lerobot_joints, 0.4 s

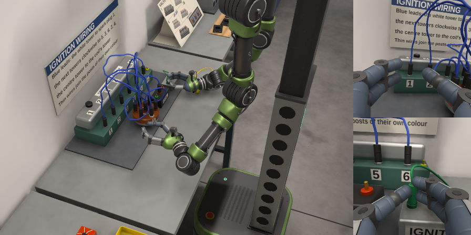R joints -3 -5 43 131 -58 -69, 484 -127 63, 100 6 2, 5 -99 14, 2, tips 0 -9 143, 12 9 147, -12 10 147. L joints 62 -11 64 85 -109 -43, 392 318 162, 98 -10 16, -10 -99 0, 28, tips 0 23 146, 12 -22 147, -12 -22 147. Torso joints 823. Base. Camera -206 1464 1420, 28 -68 -68, -93 -38 0
{"right_j1.pos": -3.2, "right_j2.pos": -5.0, "right_j3.pos": 43.2, "right_j4.pos": 131.0, "right_j5.pos": -57.6, "right_j6.pos": -68.7, "right_grip.pos": 1, "right_thumb_x.pos": 0.0, "right_thumb_y.pos": -9.1, "right_thumb_z.pos": 143.4, "right_index_x.pos": 11.5, "right_index_y.pos": 8.8, "right_index_z.pos": 146.8, "right_middle_x.pos": -11.5, "right_middle_y.pos": 10.2, "right_middle_z.pos": 147.2, "left_j1.pos": 61.7, "left_j2.pos": -11.1, "left_j3.pos": 64.2, "left_j4.pos": 84.6, "left_j5.pos": -108.6, "left_j6.pos": -42.7, "left_grip.pos": 22, "left_thumb_x.pos": 0.0, "left_thumb_y.pos": 22.9, "left_thumb_z.pos": 145.7, "left_index_x.pos": 11.5, "left_index_y.pos": -21.7, "left_index_z.pos": 146.5, "left_middle_x.pos": -11.5, "left_middle_y.pos": -22.0, "left_middle_z.pos": 146.7, "t1.pos": 823.2, "forward.pos": 0.0, "left.pos": 0.0, "turn_left.pos": 0.0}

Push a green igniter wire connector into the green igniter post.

{"right_j1.pos": -3.1, "right_j2.pos": -7.0, "right_j3.pos": 47.3, "right_j4.pos": 129.5, "right_j5.pos": -55.4, "right_j6.pos": -65.4, "right_grip.pos": 0, "right_thumb_x.pos": 0.0, "right_thumb_y.pos": 17.3, "right_thumb_z.pos": 127.8, "right_index_x.pos": 11.5, "right_index_y.pos": -15.1, "right_index_z.pos": 133.9, "right_middle_x.pos": -11.5, "right_middle_y.pos": -15.2, "right_middle_z.pos": 133.1, "left_j1.pos": 61.7, "left_j2.pos": -11.3, "left_j3.pos": 64.7, "left_j4.pos": 84.7, "left_j5.pos": -108.6, "left_j6.pos": -42.4, "left_grip.pos": 22, "left_thumb_x.pos": 0.0, "left_thumb_y.pos": 22.9, "left_thumb_z.pos": 145.7, "left_index_x.pos": 11.5, "left_index_y.pos": -21.1, "left_index_z.pos": 146.4, "left_middle_x.pos": -11.5, "left_middle_y.pos": -22.0, "left_middle_z.pos": 146.7, "t1.pos": 822.5, "forward.pos": 0.1, "left.pos": 0.1, "turn_left.pos": 0.0}
